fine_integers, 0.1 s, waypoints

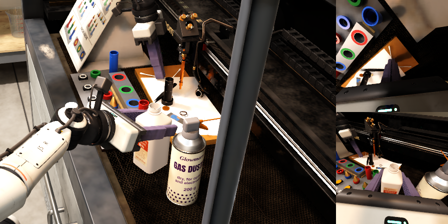R 569 63 106, 64 67 -37, 72 -69 0, 60. L 561 402 33, 28 -6 -96, 23 97 0, 1. Base. Camera 559 -793 726, 2 82 -57, 100 3 8
56875,6268,10574,-21047,-8943,-14267,6013,56053,40178,3266,3341,28289,-448,115,0,0,0

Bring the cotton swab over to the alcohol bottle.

56875,6299,10614,-21044,-8939,-14244,4800,56048,40186,3967,3218,28303,-429,0,-41,5,-4
